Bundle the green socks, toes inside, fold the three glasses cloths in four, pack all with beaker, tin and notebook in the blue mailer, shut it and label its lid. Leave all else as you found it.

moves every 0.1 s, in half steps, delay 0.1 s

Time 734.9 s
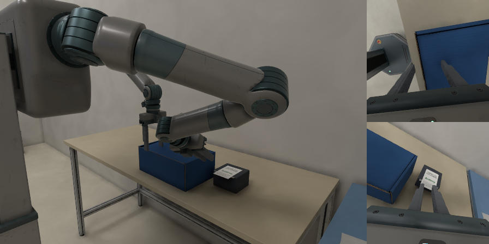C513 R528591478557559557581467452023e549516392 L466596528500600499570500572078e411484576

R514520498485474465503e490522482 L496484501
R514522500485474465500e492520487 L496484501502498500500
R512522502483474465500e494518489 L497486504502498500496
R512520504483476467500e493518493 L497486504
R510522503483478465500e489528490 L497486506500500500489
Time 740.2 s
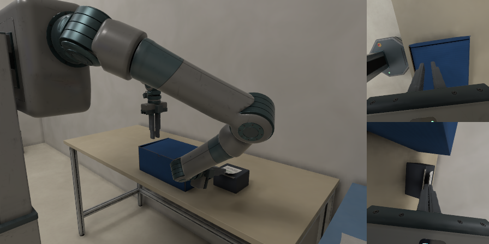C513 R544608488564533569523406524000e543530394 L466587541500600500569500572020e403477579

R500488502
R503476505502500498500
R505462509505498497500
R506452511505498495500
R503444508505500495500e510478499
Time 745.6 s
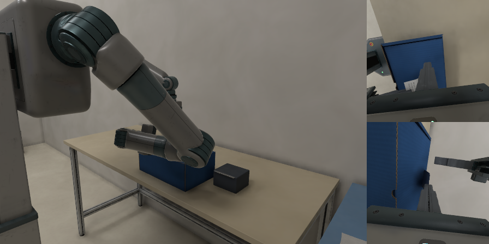C513 R488588527567526569518403519000e511563431 L485588554501600500569500572000e412481575

R493514493500500502500
R495514493498500502500
R495514493498500502500
R495514493498500502500
R495516493
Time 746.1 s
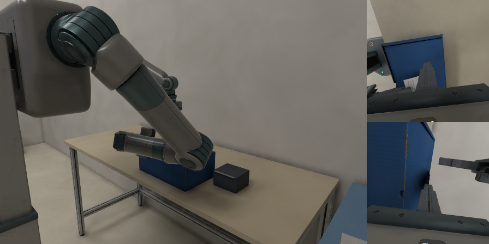C513 R487591526567527569519404520000e509565430 L485588554501600500569500572000e412481575

R497516495498500502500
R497516495
R498514498498500502500
R496510497
R498506498500500502500
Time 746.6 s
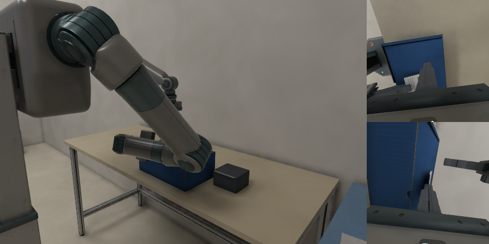C513 R486595525567529569520404522000e508566429 L485588554501600500569500572000e412481575

R498502498500500502500
hold
hold
L507500491
L517502482
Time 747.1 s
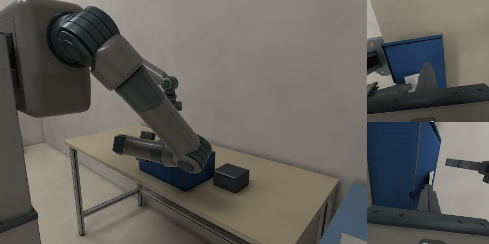C513 R486596525566530568521405522000e508566429 L485588554501600500569500572000e412481575

L531504468e542508476
L541506457502500502500
L545510452
L545516452
L541524457
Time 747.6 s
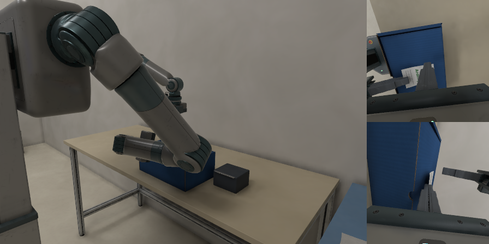C513 R486596525566530568521405522000e508566429 L493590546499600500569500572000e422484568

L533532464
L526530473
L517524480
hold
L503504494
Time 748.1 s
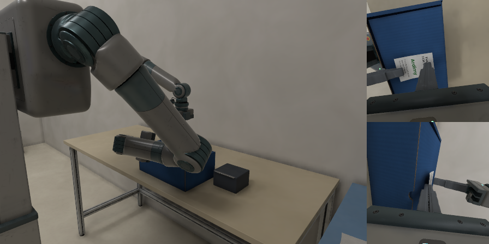C513 R486596525566530568521405522000e508566429 L499596540499600500569500572000e428489563

hold
L498498498
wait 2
L498500500
L498502500
L498504498
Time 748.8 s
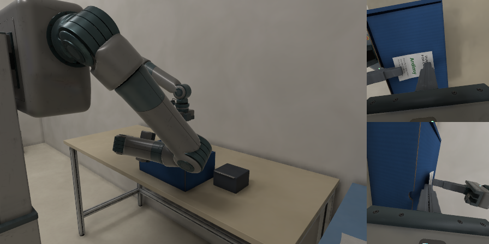C513 R486596525566530568521405522000e508566429 L500597540500600500569500572000e429490563

L498504498
L498504498
L498504498
L498504498e507504495
Re505496505 L498504498e505502495
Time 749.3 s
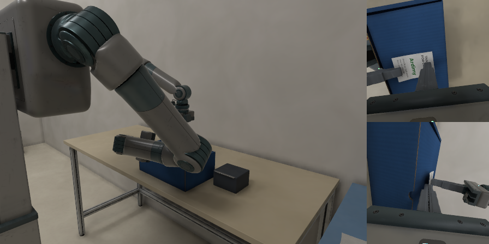C513 R486596525566530568521405522000e508566429 L500599539499600500569500572000e429491563

L498504500
L498506500
L498508500
L498498500
hold
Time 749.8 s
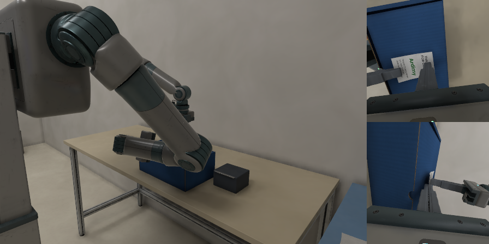C513 R486596525566530569521405522000e509565429 L500599539500600500569500572000e429490563

hold
hold
hold
hold
R498496500 L498500500
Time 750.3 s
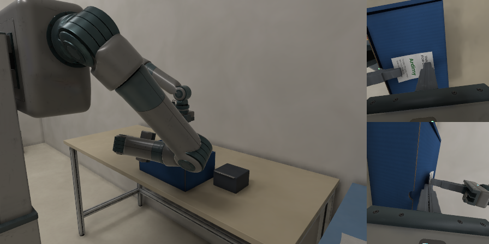C513 R486596525566530569521405522000e509565429 L500599539500600500569500572000e429490563

R498494500
R500492500 L498502500
R500492500500500500513
hold
R498496498
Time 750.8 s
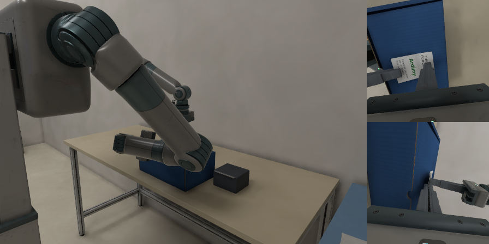C513 R486595526566530569521405522013e509565429 L500599539500600500569500572000e429490563

hold
hold
hold
hold
hold
R491496493
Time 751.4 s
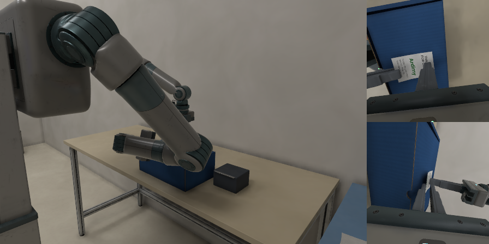C513 R486595525566530568521405522013e509565429 L500599539500600500569500572000e429490563

R481492481500500500503
R466486467e480524473
R464478454500500500504e469538451
R483474449498500502500e477536434
R511472451498500502504e496520429
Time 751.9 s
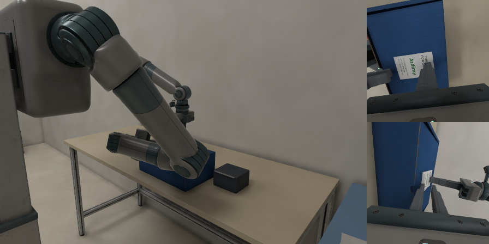C513 R481592518566531568522405523020e505570422 L500599539500600500569500572000e429490563

R536472449498500502500
R549474442498500502503
R553476439
R555480441498500502504
R555484443e551466439
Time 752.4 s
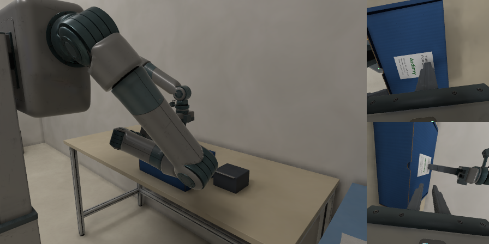C513 R491586506565534568523406525031e512568406 L500599539500600500569500572000e429490563

R554486445500500502504e549462438
R554488447e547460438
R556488449500502500503e543458438
R558490450498502500500
R558490450498500502504
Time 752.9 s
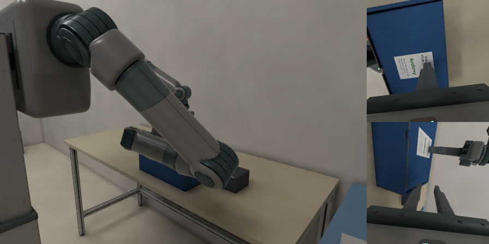C513 R504584494565535567524406525038e523559392 L500599539500600500569500572000e429490563

R558492450
R558490450498500500503
R560492450e536440434
R559492452498500500504
R555492453500500502500
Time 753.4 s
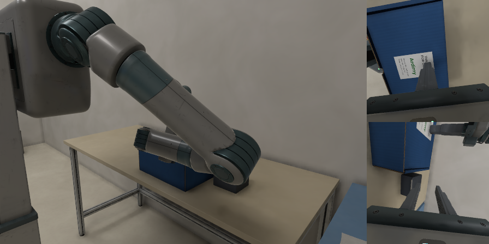C513 R518582483565536567525407526049e531546376 L500599539500600500569500572000e429490563

R551490457
R539492465
R528494476
R514496488
hold
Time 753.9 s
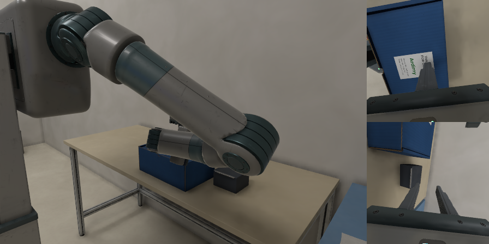C513 R527581476564537567526407526049e534537365 L500599539499600500569500572000e429490563

hold
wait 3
R496498501
R495498503
hold
hold
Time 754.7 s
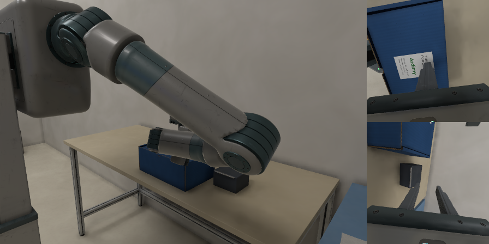C513 R527581476564537567526407526049e534537366 L500599539499600500569500572000e429490563

hold
L494494497
L491488493498502498500
L480488483
L471490474
L466496469500500500500
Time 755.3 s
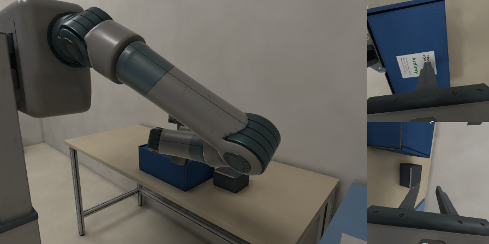C513 R527581476564537567526407526049e534537366 L498597537500600500570500571000e427489564

L468500471
L477506478
L486510488
L493510495
L494504497
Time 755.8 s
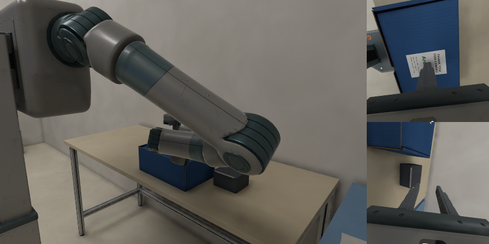C513 R527581476564537567526407526049e534537366 L493599533500600500570500572000e426489565

R496498499
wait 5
L496500499
hold
hold
hold
L496502499
L496504499
L496506499
hold
hold
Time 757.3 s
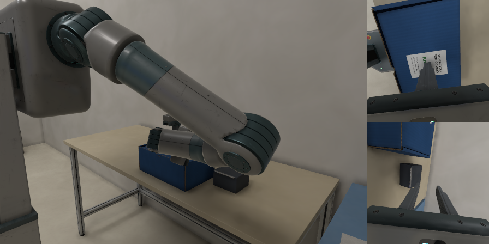C513 R527581476564537567526407526049e534537366 L493599533500600500570500572000e426489565

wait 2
L494494497
L489490494
L480490483
L471492474500498500500
L466496469
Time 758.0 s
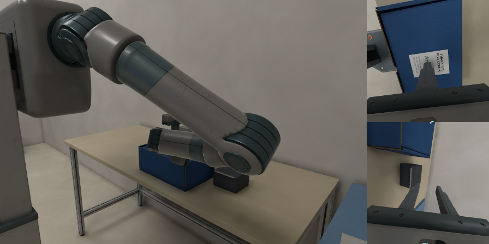C513 R527581476564537567526407526049e534537366 L491598530500600500570500572000e425488566

L468498471
L477504478
L484510488
L491510495
hold
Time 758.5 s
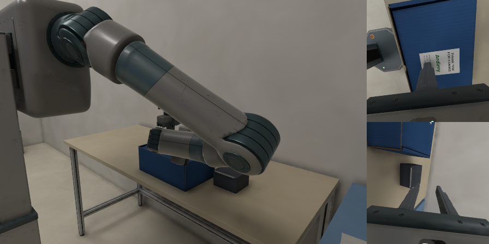C513 R527581476564537567526407526049e534537366 L486599526500600500569500572000e425489566

hold
hold
L496502499
L496504499
L496506499
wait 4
L498496498
L499492496500502502500
L504490486
L511492479
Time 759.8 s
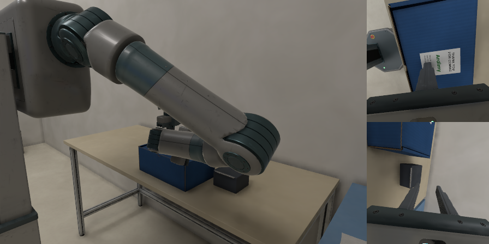C513 R527581476564537567526407526049e534537366 L487599525499600500570500572000e425489566

L514494474
L514498476
L509504483
L503510490
hold
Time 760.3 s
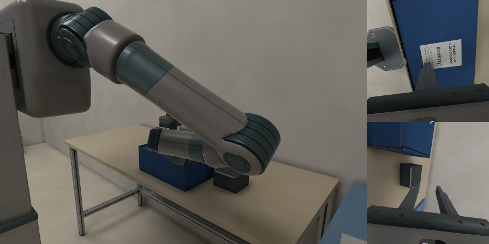C513 R527581476564537567526407526049e534537366 L490599521499600500570501572000e429490563

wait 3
L498502500
L498504500
hold
L498506500
hold
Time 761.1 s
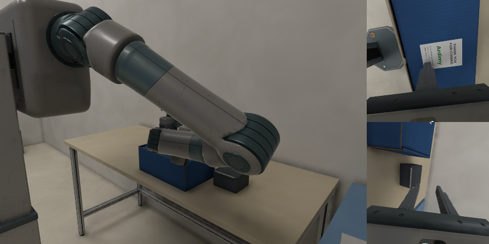C513 R526581476564537567526407526049e534537366 L490600521499600500570500572000e429490563

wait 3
L500496502
L503492505
L508488511
L514486516500500498500
L517488521
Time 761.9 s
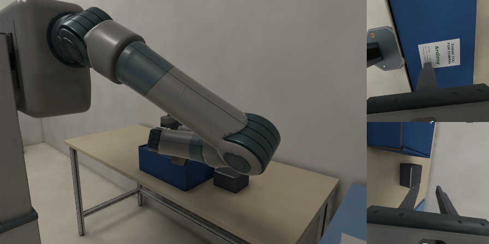C513 R527581476564537567526407526049e534537366 L491598522499600500570500572000e429490563

L521494525
L522498527
L526498530
L528498530
L528498530
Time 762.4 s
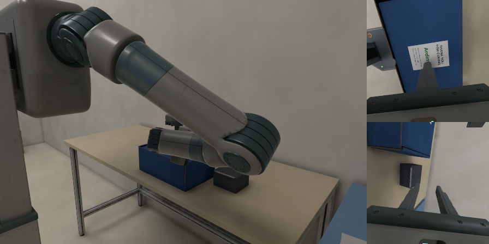C513 R527581476564537567526407526049e534537366 L497598528500600500570500572000e430491562

L526498530
L526498530e514506488
L523500525
L521504523
L514506516
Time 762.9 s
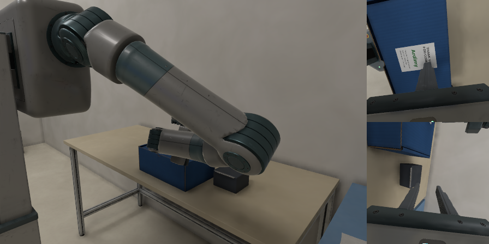C513 R527581476564537567526407526049e534537366 L503598535500600500570500572000e432492560

L508508511
hold
hold
hold
hold
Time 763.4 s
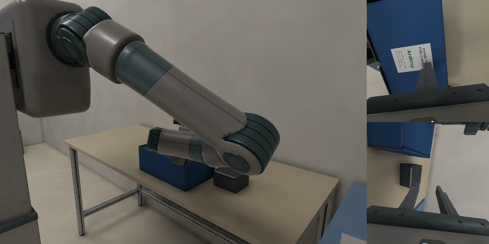C513 R527581476564537567526407526049e534537366 L505599536500600500570500572000e432493560

hold
hold
hold
L499504504
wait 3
L498506502
hold
hold
L495494503
L493492509
L486490516
L477492521
